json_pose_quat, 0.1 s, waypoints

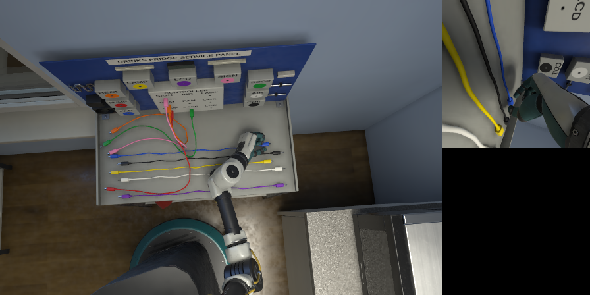R 414 -503 20, -14 -77 -62, 98 -18 0, 11, tips 15 29 125, 15 65 125, 7 44 74, -10 40 66, -22 39 59. Base. Camera 236 -290 1270, 17 -6 -98, -32 -95 0
{"arm": {"position": [0.414, -0.503, 0.020], "rotation": [0.281, 0.691, 0.576, -0.335], "gripper": 0.011, "thumb": [0.015, 0.029, 0.125], "index": [0.015, 0.065, 0.125], "middle": [0.007, 0.044, 0.074], "ring": [-0.010, 0.040, 0.066], "little": [-0.022, 0.039, 0.059]}, "base": [0.000, 0.000, 0.000]}

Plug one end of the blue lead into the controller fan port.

{"arm": {"position": [0.414, -0.503, 0.010], "rotation": [0.283, 0.687, 0.578, -0.337], "index": [0.015, 0.065, 0.126], "ring": [-0.010, 0.040, 0.065], "little": [-0.021, 0.039, 0.058]}, "base": [0.000, 0.000, 0.001]}
